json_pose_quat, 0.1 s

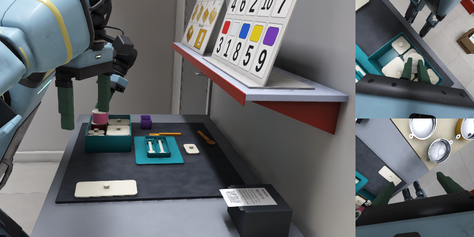R 311 -332 1140, -1 0 -100, -45 -90 1, 110. L 300 242 990, -40 -31 -86, -60 80 -1, 15. Base. Camera 375 -954 1330, 16 94 -30, 99 -15 5
{"right": {"position": [0.311, -0.332, 1.140], "rotation": [0.002, 0.973, -0.229, -0.004], "gripper": 0.110}, "left": {"position": [0.300, 0.242, 0.990], "rotation": [0.246, 0.304, -0.916, 0.087], "gripper": 0.015}, "base": [0.000, 0.000, 0.000]}

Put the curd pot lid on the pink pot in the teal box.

{"right": {"rotation": [0.003, 0.973, -0.229, -0.004]}, "left": {"position": [0.289, 0.265, 0.990], "rotation": [0.245, 0.285, -0.923, 0.078], "gripper": 0.000}}
